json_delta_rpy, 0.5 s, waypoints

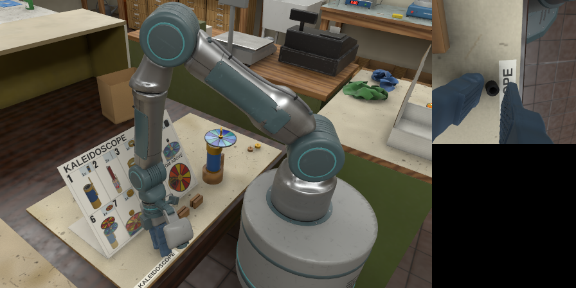R 280 262 42, -28 4 -96, -94 17 28, 24. Camera -224 640 849, 54 -62 -57, -73 -68 5

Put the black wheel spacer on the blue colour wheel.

{"arm": {"position": {"x": 0.5, "y": -0.2, "z": -16.7}, "rotation": {"roll": 0.2, "pitch": -0.2, "yaw": 0.0}}}
